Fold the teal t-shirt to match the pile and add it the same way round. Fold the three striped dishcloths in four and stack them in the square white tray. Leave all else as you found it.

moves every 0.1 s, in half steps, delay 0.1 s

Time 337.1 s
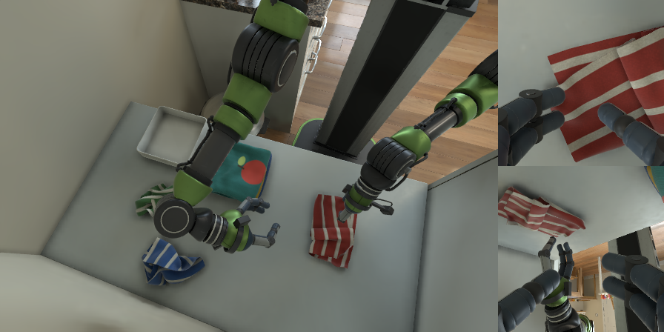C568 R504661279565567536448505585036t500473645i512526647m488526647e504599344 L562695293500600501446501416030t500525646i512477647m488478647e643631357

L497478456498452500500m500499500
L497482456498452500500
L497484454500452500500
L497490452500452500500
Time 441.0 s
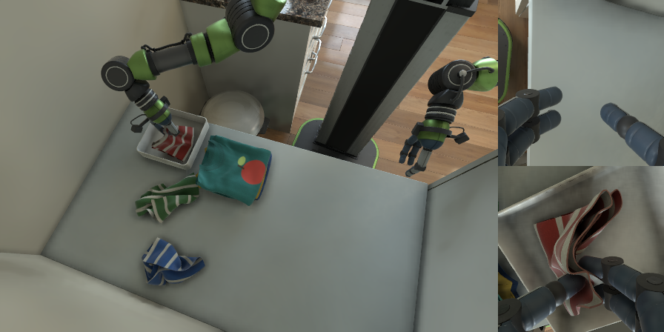C568 R427685354499600500420500560000t500495640i512507644m488507644e495617389 L603677318488591460474458413034t500526645i512475647m488475647e698612356

R487528523502514504500
R485524525502514504500t500518490
R487524523502514504500
R487522523504516506500
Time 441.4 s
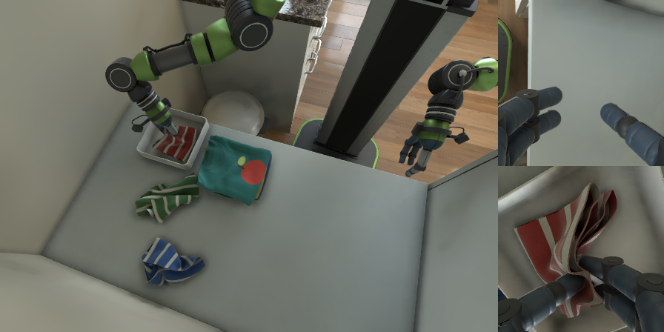C568 R425690357498600501424498565000t500495640i512507644m488507644e494617390 L603677318488591460474458413034t500526645i512475647m488475647e698612356

R491522521504516506500
R491520521504516506500i500482491
R493518518504516504500
R493518518504516504500
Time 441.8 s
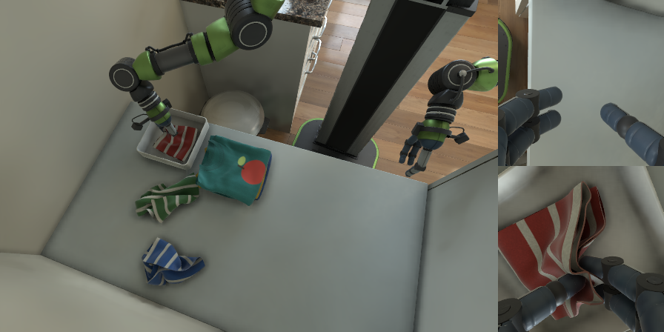C568 R423693360496600504430494571000t500495640i512507644m488507644e494617391 L603677318488591460474458413034t500526645i512475647m488475647e698612356

R493518518504516504500
R493516518504516504500
R493514516504516504500
R495510514502512504500
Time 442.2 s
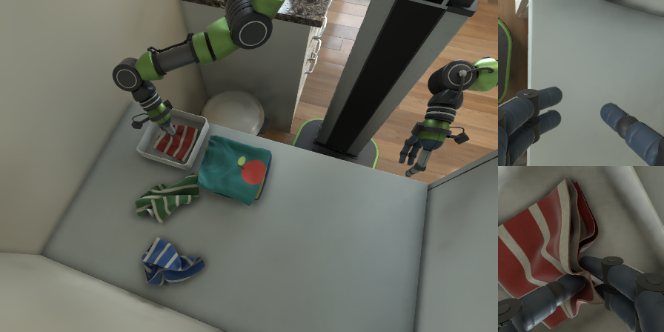C568 R421696363495600506437492577000t500495640i512507645m488507644e494617392 L603677318488591460474458413034t500526645i512475647m488475647e698612356

R497506510502510502500
hold
hold
hold
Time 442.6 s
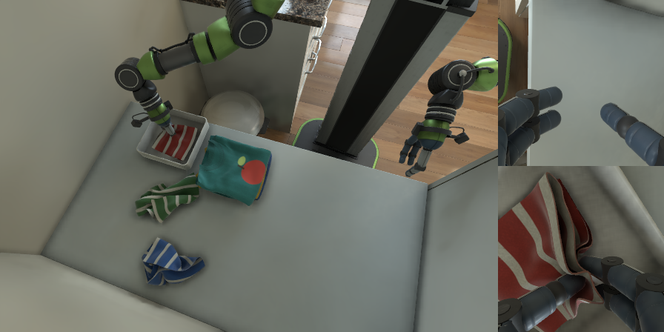C568 R420698365494599508442490581000t500495640i512506645m488507644e495617393 L603677318488591460474458413034t500526645i512475647m488475647e698612356

hold
R502502502504504504500
R500504504510508507500
R500508504515512511500
R498508506519516513500
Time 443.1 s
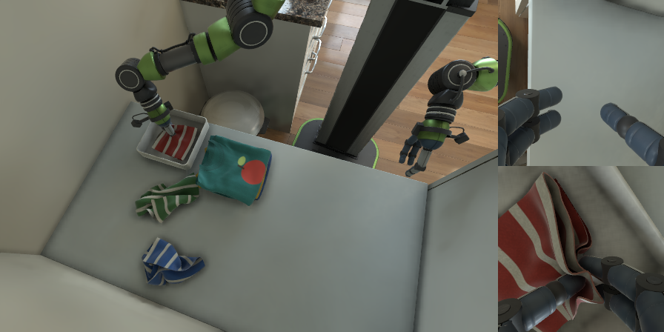C568 R420698365493599510443488581000t500495640i512506645m488507644e495617392 L603677318488591460474458413034t500526645i512475647m488475647e698612356

R498508506519516513500
R498508504517514511500i500483491
R496506506513510509500t500511495i500489495m500489495
R496502508t500498502i500501500m500501500
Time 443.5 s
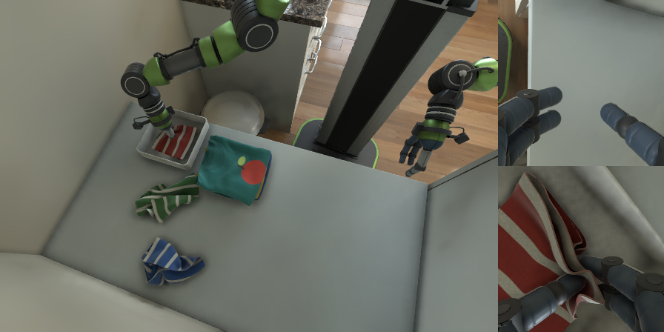C568 R420700366488597521451476584000t500495640i512507645m488507644e498619391 L604677318488591460474458413034t500526645i512475647m488475647e698612356

Rt500488505i500510502m500509502
R498496508t500487505i500510502m500509502
R498496508t500485504i500512502m500511502
R499496510t500494501i500505501m500505501
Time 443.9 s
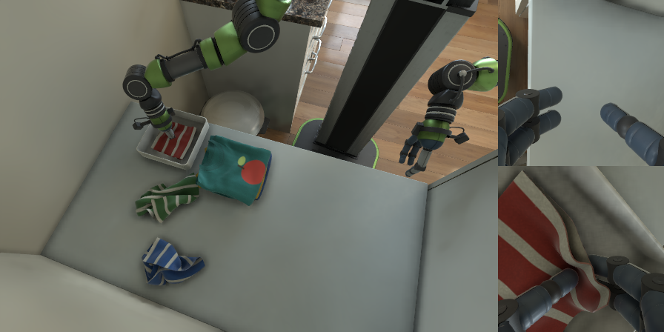C568 R419700367486596524454472584010t500486645i512513646m488513646e499619391 L603677318488591460474458413034t500526645i512475647m488475647e698612356

R498498508t500496500i500504500m500504500
R496498508t500498500i500503500m500503500
R496498508t500497500m500503500
R497496510t500497500i500503500m500503500
